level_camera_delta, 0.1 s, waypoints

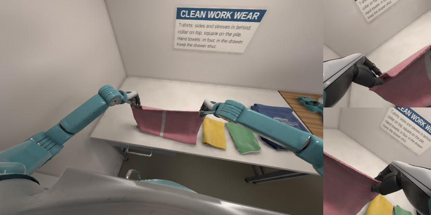R 224 488 365, -15 98 11, 18 -8 98, 0, tips 13 38 125, 22 49 125, 3 49 126. L -145 491 430, 18 98 4, -17 7 -98, 1, tips 13 -38 125, 22 -53 126, 1 -55 126. Base. Head 10 50. Camera 1532, 0 77 64, 100 0 0

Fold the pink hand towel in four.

R508506510495501501501t508540479i496475486m502485491 L498505511495501501499t507459479i497527486m504515492 B500500500
